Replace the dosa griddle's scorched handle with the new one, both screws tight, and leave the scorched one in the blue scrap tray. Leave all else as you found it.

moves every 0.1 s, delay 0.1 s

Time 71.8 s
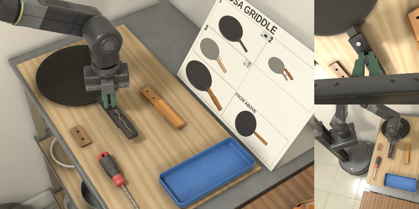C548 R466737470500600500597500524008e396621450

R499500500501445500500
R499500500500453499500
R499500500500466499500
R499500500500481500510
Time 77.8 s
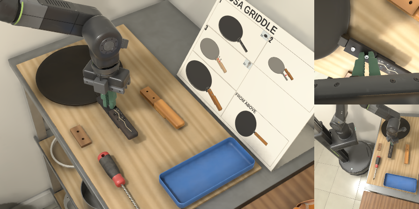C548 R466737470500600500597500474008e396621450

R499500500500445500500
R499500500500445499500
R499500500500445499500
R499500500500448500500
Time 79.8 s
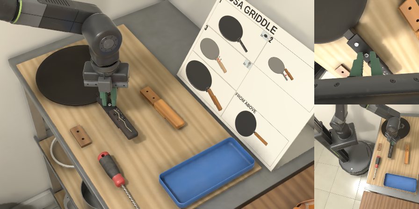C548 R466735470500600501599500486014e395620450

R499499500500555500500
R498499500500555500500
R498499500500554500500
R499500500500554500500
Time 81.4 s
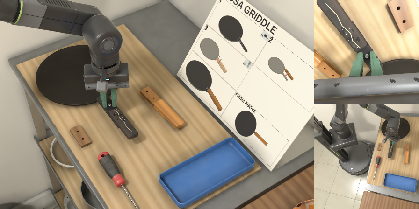C548 R466736470500600500400500495014e396620450

hold
R499499500500500500500
R499499500500500500486
hold
hold
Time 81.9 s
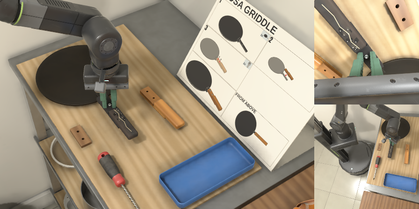C548 R466737470500600500400500496014e396621450

hold
hold
hold
R499499500500496500500
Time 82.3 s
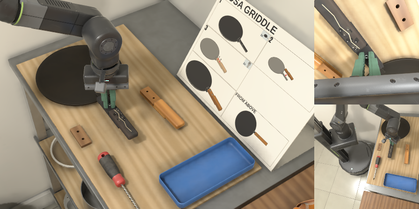C548 R466737470500600500400500496008e396621450

R499499500500478500500
R499499500500458500500
R499499500500447500500
R499499500500445500500
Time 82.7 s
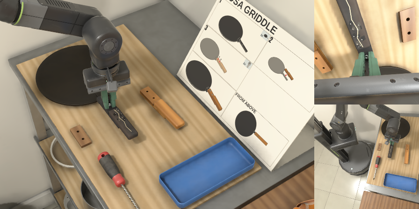C548 R466737470500600500410500456008e396621450

R499499500500445500500
R499499500501445500500
R499499500501445500500
R499499500500445499500
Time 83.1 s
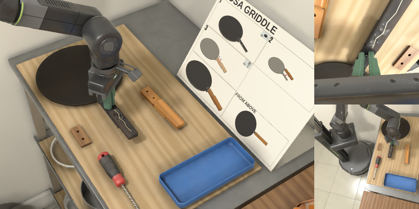C548 R466737470499600500470500405008e396621450

R499499500500445499500
R499499500500445500500
R499499500500445500500
R499499500500445500500
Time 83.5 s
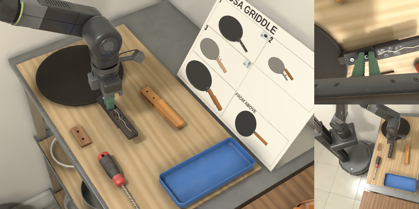C548 R466737470500600500557500418008e396621450

R499499500501446500500
R499499500501446500500
R499499500500445499500
R499499500500445499500
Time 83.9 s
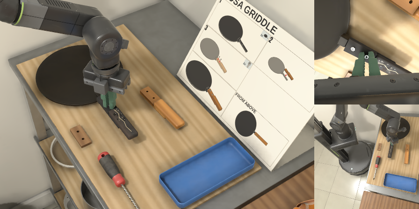C548 R466737470499600500597501474008e396621450

R499499501500445500500
R499499501500445500500
R499499500501445500500
R499499500501447500500
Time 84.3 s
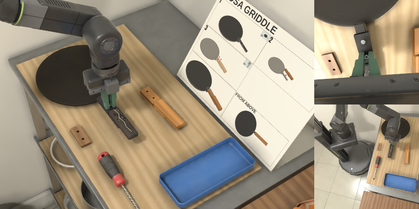C548 R466737470499600500580501561008e396621450

R499499500501459499500
R499499500500474499510
R499499500500488500506
R499499500500496500500
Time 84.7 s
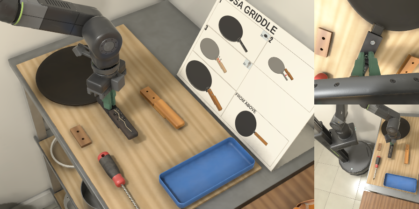C548 R466737470500600500548500588008e396621450

hold
R498500500
hold
hold
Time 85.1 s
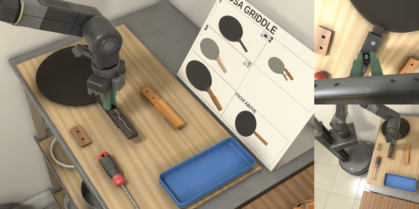C548 R466737470500600500546500589014e396621450

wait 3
R499495500
R499491500500504500500
R499492500500522500500
R499497499500542500500
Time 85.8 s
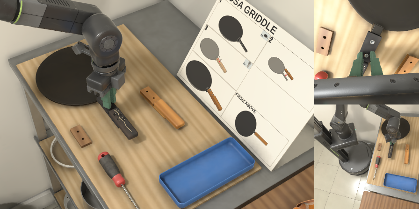C548 R466735470500600500552500586014e395620450

R499500499500553500500
R498500500500555500500
R498499500500555500500
R499499500500555500500
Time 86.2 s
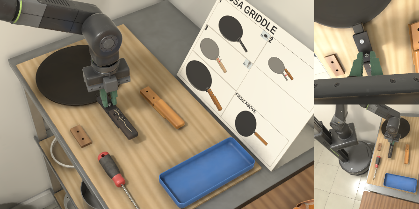C548 R466735470500600500597500526014e395620450

R499499500500555500500
R499499500500555500500
R499499500500555500500
R499499499500555500500
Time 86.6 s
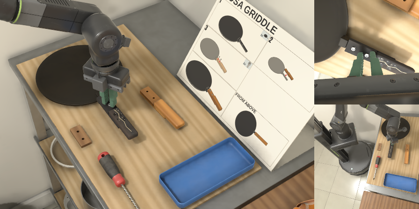C548 R466735471500600500585500448014e395620450

R499499499500555500500
R498499500500555500500
R498499500500555500500
R499499500500554500500
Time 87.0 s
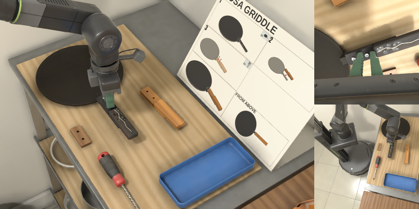C548 R466735470500600500511500401014e395620450

R499499499500554500500
R499499500500555500500
R499499500500555500500
R499499500500555500500
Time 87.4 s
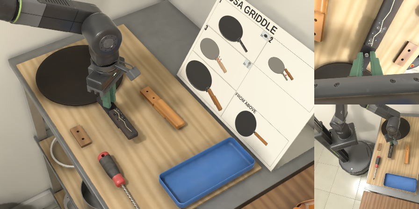C548 R466735470500600500444500417014e395620450

R498500499500555500500
R498500499500553500500
R499502500500541500500
R499504500500526500500
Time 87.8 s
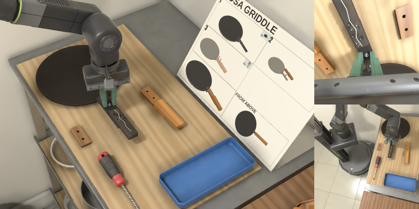C548 R466735470499600500402499480014e395620450

R499505500500512500500
R499503500500504499500
hold
hold
